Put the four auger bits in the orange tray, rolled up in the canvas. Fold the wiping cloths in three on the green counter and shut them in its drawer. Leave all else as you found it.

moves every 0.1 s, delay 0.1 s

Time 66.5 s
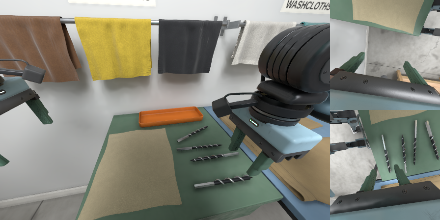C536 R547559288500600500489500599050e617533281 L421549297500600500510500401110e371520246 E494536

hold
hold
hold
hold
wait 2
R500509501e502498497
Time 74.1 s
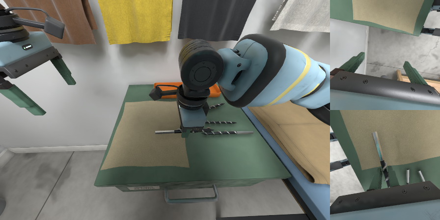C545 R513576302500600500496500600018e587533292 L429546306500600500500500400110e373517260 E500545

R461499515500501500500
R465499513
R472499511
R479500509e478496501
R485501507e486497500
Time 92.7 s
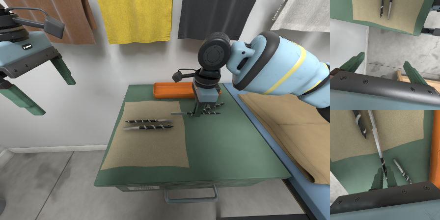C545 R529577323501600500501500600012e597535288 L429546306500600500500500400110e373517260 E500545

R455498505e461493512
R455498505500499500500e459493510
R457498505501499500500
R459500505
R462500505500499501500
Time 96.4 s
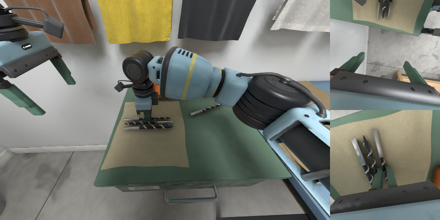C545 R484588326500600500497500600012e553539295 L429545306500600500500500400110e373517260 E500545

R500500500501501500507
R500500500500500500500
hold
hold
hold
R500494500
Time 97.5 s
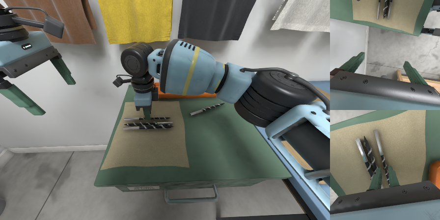C545 R484582326500600500498500600019e553535295 L429545306500600500500500400110e373517260 E500545

R505494501500497500500
R511496502500495500500e509495501
R519497503500494500500e518496501
R527497505500494500504e525498501
R534497506500495500500e531499500
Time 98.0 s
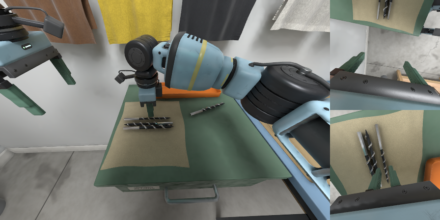C545 R489579326500600500491500600022e557534295 L429545306500600500500500400110e373517260 E500545

R540497507500495500503
R545497508500494500500
R548498508500494500500
R549498509500494500500
R549499509500494500504e540500490
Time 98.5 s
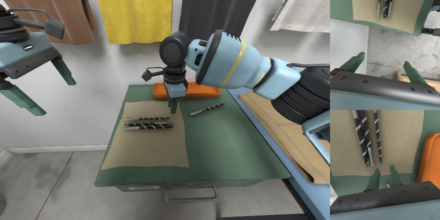C545 R511578330500600500481500598029e577535294 L429546306500600500500500400110e373517260 E500545

R547499509500495500500e535499490
R546499509500495499503e532500489
R542499508500494499500e528502489
R536498507500494500500e523500490
R529499506499495500500e517500492
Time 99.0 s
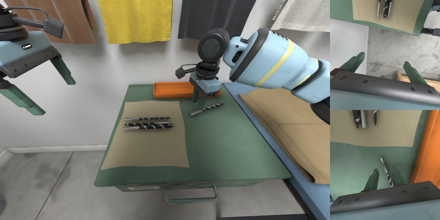C545 R536577334500600501470499595036e595535289 L429545306500600500500500400110e373517260 E500545

R523500505500495500500
R517502505
R512504504500498500503
R509506503
R508508503
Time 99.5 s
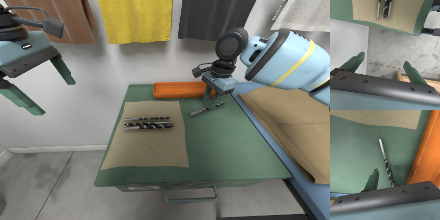C545 R548578337499600500463500593039e603536285 L429545306500600500500500400110e373517260 E500545

R506510503
R504511503
hold
R500502500
hold
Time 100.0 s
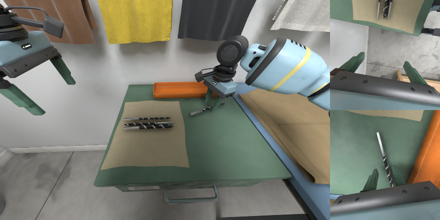C545 R550582338500600500463500593039e603538285 L429545306500600500500500400110e373517260 E500545

R500500500
R500501500500500500497
R500503500
R500505500500500500497
R500507501
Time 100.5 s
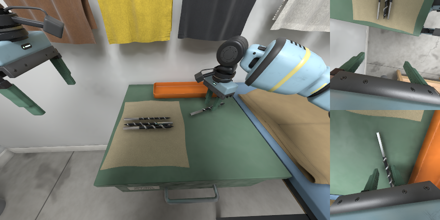C545 R550583338500600500463500593033e604539285 L429545306500600500500500400110e373517260 E500545

R500507501
R500507500
R500507500500500500496
R500507500
R500507500
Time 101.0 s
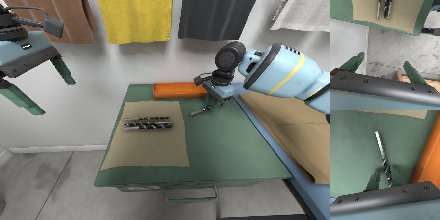C545 R550586338500600500463500593029e604540285 L429545306500600500500500400110e373517260 E500545

hold
hold
R500500501
hold
R500500500500500499470
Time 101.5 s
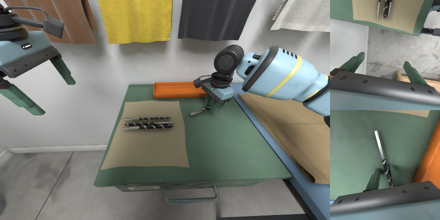C545 R550588338500600500463500593029e604541285 L429545306500600500500500400110e373517260 E500545

hold
hold
hold
hold
hold
R499493500
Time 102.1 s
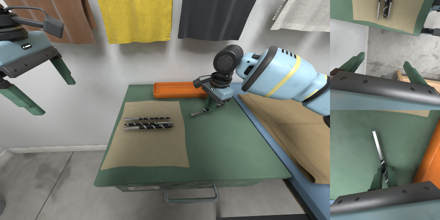C545 R550588338501600500463500593015e603541285 L429545306500600500500500400110e373517260 E500545

R499485499
R497482499500501501500e499489500
R496483498
R496486498
R495490498
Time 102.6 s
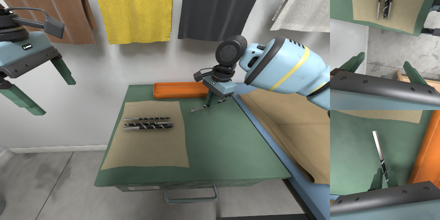C545 R549581338500600500464500593015e603538285 L429546306500600500500500400110e373517260 E500545

R490493499500502500500
R486495499500505500500
R479497498500506500500
R473497497500506500500
R466498497500505500500
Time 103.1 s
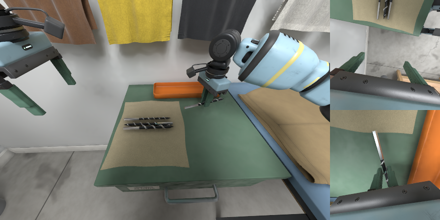C545 R539578337500600500471500596015e596536288 L429546306500600500500500400110e373517260 E500545

R462498497500505500500e474496510
R458498496500506500500e470494510
R457497497500506500500
R454497497500506500500
R454498497500506500500
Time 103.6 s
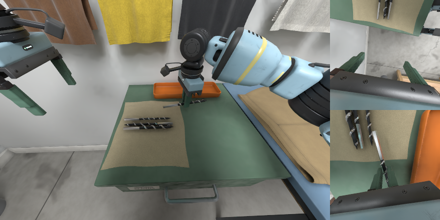C545 R520577336500600500481500598015e583534293 L429546306500600500500500400110e373517260 E500545

R455499497500505500500
R458499497500505500500
R462499497501506500500e467495501
R466499497501506500500e469494500
R472499498500506501500
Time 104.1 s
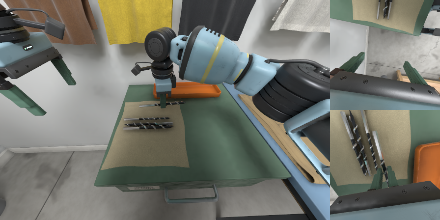C545 R495576334500600500493500600015e560532295 L429546306500600500500500400110e373517260 E500545

R478500498500505501500
R483502499500503500500
R487505499
R489509499
R491511499
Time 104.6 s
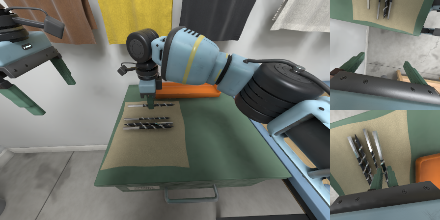C545 R487577334500600500497500600015e552533295 L429546306500600500500500400110e373517260 E500545

R493512499
R495511500
R497510500
R499509500
R500509500
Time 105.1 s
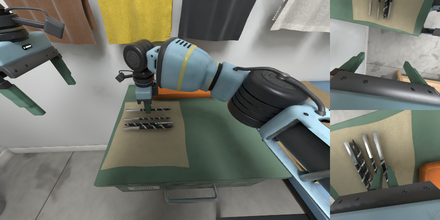C545 R484584333500600500497500600015e549537295 L429546306500600500500500400110e373517260 E500545

R501508500
R500506500
R500504500
R500503499
R500502498
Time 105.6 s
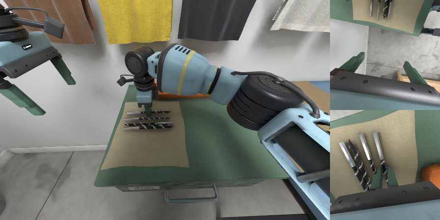C545 R484587333500600500497500600015e549538295 L429546306500600500500500400110e373517260 E500545

R500501497
R500500497
R501500496
R501500494
R500500493e505497500
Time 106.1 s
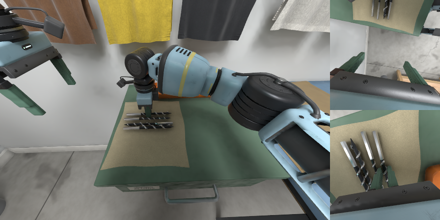C545 R484588331500600500497500600015e551539295 L429546306500600500500500400110e373517260 E500545

R500500494
hold
hold
R500499499
hold
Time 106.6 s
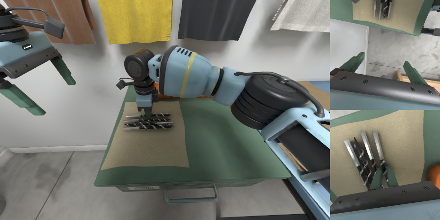C545 R484588329500600500497500600015e552538295 L429546306500600500500500400110e373517260 E500545

hold
R500500500500500500510
R500500500500500500507
hold
hold
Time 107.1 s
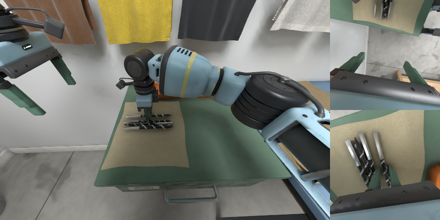C545 R484588329500600500497500600022e552538295 L429546306500600500500500400110e373517260 E500545

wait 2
R500495500 L503502507500500500493
R500490500 L507505513500499500487
R500488501 L509507516
R500489501 L510508517500499500493
R500490500 L511509518
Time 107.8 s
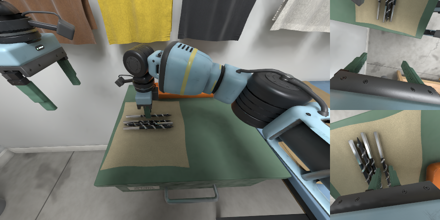C545 R484584329500600500497500600022e551536295 L432548312500600500501500400091e377517265 E500545

R501491500500500500504 L513510518500499500491
R503492502 L515511520
R505493505500500500503 L518513521500500500491
R509494509 L521516523e520502518
R513495512500500500504 L523517524500500500490e521501517
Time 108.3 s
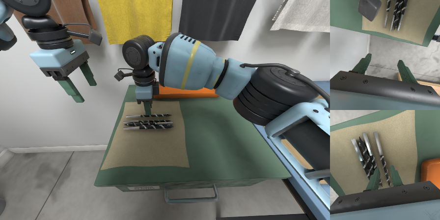C545 R486579331500600500497500600029e552534295 L440554322500600500502500400072e386518274 E500545

R516495515 L526518525
R518495516500501500503 L527520525500500500491
R518497516 L525520523
R517497516500500500504 L523519521501500499491
R514498514 L520517518
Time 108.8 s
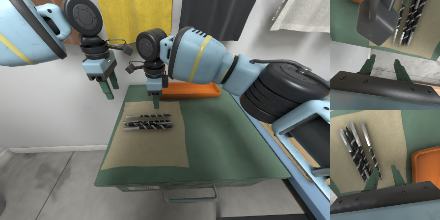C545 R494577338500600500498500600036e555533295 L452563334500600499502499400053e397521282 E500545

R511499512 L517516515
R508500509 L514514512
R507500507 L511513510
R506501506 L509512508
R505502505 L508512507500500500497
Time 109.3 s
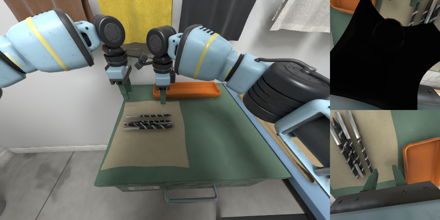C545 R500577344500600500498500600040e557533295 L460572342500600500502500400044e406525288 E500545

R504503505 L508511506e510500504
R503504504 L507510506500500500497e508502503
R502504503e500499500 L505508504e505504504
R502504502 L502509502e503504502
R501501502 L501504502e503501502
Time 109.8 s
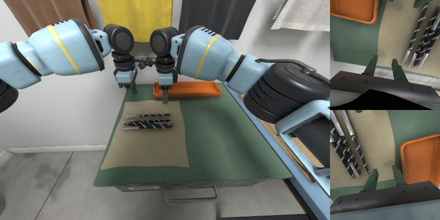C545 R502578346500600500498500600040e558533295 L464578345500600500502500400040e411527290 E500545

hold
hold
hold
hold
hold
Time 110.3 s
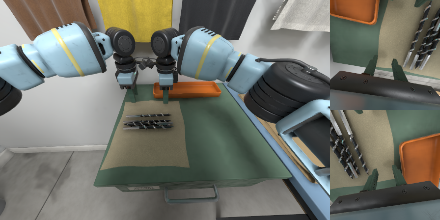C545 R502578346500600500498500600040e558533295 L464578346500600500502500400040e411527290 E500545

R500505501 L500504499
R500509502500500500497 L500508499500500500497
R499510502 L500510500
R499509502 L500510500
R500510502 L500510500
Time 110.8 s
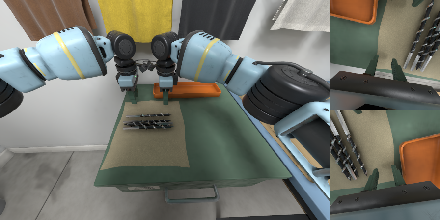C545 R502581347500600500498500600037e557535295 L464581345500600500502500400037e411529290 E500545

R500510502 L500510500
R500510502 L500510500
R500509502 L500509499
R500506501 L500506499
hold
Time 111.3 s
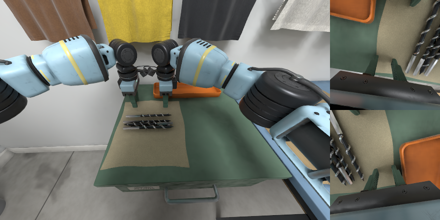C545 R502587348500600500498500600037e557538295 L464587345500600500502500400037e410532290 E500545

L500500500
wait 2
R500501500 L500501500
R500502500 L500503500
R500504500 L500504500
R500504500 L500503500
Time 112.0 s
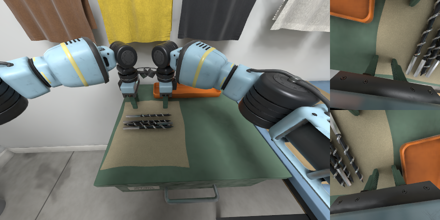C545 R502588348500600500498500600037e557538296 L464588345500600500502500400037e410532290 E500545

R500503500 L500503500
R500504500 L500503500
R500504500499500500497
L500502501500500500497
hold
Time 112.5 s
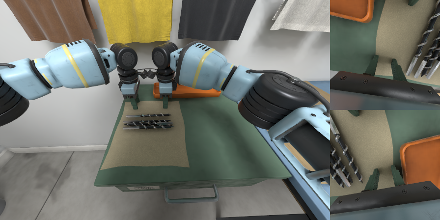C545 R502588348500600500498500600034e557539296 L464589345500600500502500400037e410533290 E500545

L500502500500500500490
hold
L499502501500500500509
hold
hold
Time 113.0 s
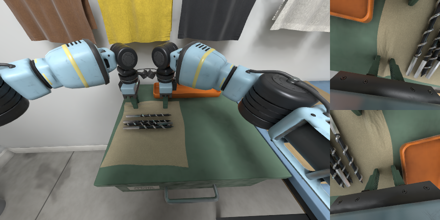C545 R502588348500600500498500600034e557539296 L464589345500600500502500400034e410533290 E500545

R500504500499500500503
R500504500499500500497 L500502500500500500495
R500504499 L500503500
R500504498499500500494 L500503499500500500490
R500504497 L500504498
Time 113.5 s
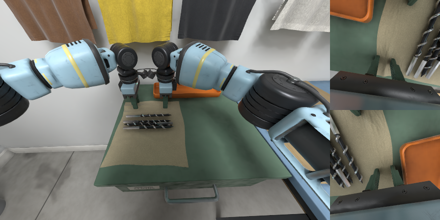C545 R502588348500600501498499600026e557539296 L464589345500600500502500400025e410533290 E500545

R500504497499500500496 L500504498500500500497
hold
R500504498499500500495 L500504499500500500496
R500505497 L500504498
R500504497499500500495 L500504498500500500495
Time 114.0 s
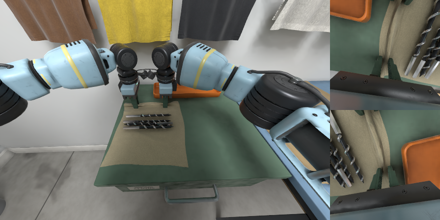C545 R502588347500600501498499600018e558539296 L465589344500600500502500400017e409533290 E500545

L500504498
R501504498499500499497 L500504498500500500497
R501505497 L499504498
R500504497499500500497 L499504498500500500497
R500504497 L500504498
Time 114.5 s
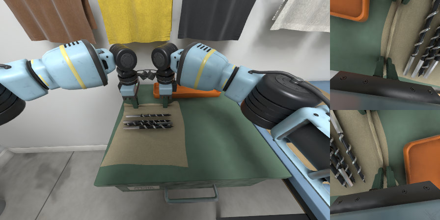C545 R502588346500600500498500600007e559539296 L465589343500600501502501400006e408533290 E500545

L500504498
R501505498 L500504498
R501504497 L499504498
hold
hold
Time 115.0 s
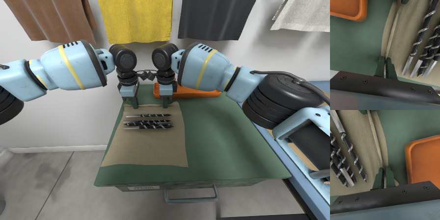C545 R502588345500600500498500600007e560539296 L465589342500600501502501400006e408533290 E500545

hold
R500505499
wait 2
R500502499 L500501499499500500500
R500499499 L500498498
R500495498 L500494498499500501500
R500492497 L499492498
R501490496502500499500 L500490497501500500500
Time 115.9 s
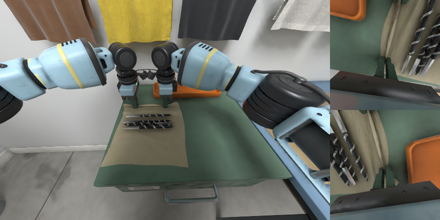C545 R502586344500600500498500600007e560538296 L465586341499600499502500400006e408532289 E500545

R501490496503499499500 L500490496503500500500
R500490495504500500500 L500489494504500500500
R500489494504500501500 L500490494504500500500
R501490493504500500500 L500490493504499500500
R501491493504500500500 L500491492504500500500
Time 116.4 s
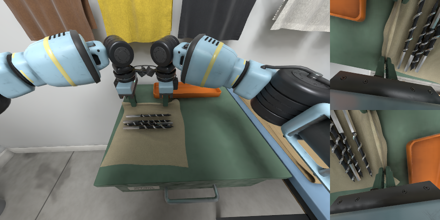C545 R502581341500600507498493600007e564536296 L465581338499600506502506400006e404529287 E500545

R501492492504500500500 L500492492504500500500
R500493492505500500500 L500493492505500500500
R500494491505500500500 L500494490505500500500e490493494
R501495490505500500500 L500494489505500500500e491492494
R501495489505500500500 L500495489505500500500
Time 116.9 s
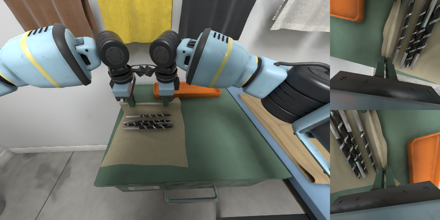C545 R502577336500599516498484599007e570534295 L465577333500599515502515401006e399526285 E500545

R501496489505500500500 L500497489505500500500
R500498493 L499498493
R501499498501500500500
hold
hold
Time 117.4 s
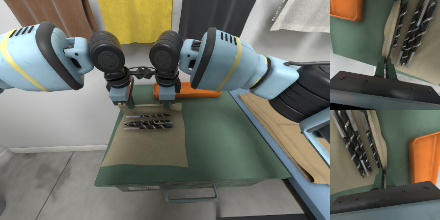C545 R502576333500598520498480598007e572533295 L465576330500598520502520402006e397525283 E500545

hold
hold
hold
hold
hold
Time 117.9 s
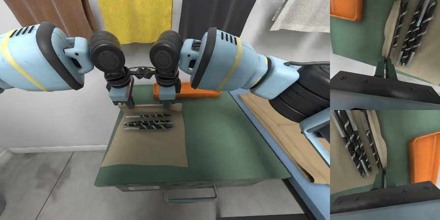C545 R502576333500598520498480598007e572533295 L465576330500598520502520402006e397525283 E500545

hold
hold
hold
R500498493504500500500 L500499493504500501500
R500497486508500500500e510494498 L501497486508500501500
R500496483510500500500e510493498 L501497483510500500500
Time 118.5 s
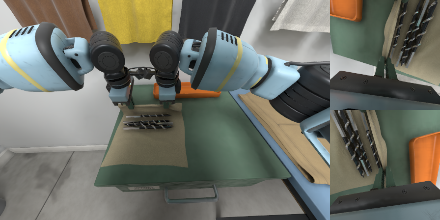C545 R502576332500598522497478597007e573533294 L465576329499598522502522402006e396525283 E500545

R500497485510501500500e508494498 L501498485510500500500
R500500487509501500500 L500500487509500501500
R500502488508500501500 L500501488509500501500
R501504489508500500500 L500504489508500500500
R501504490508500500500 L500505490508500500500
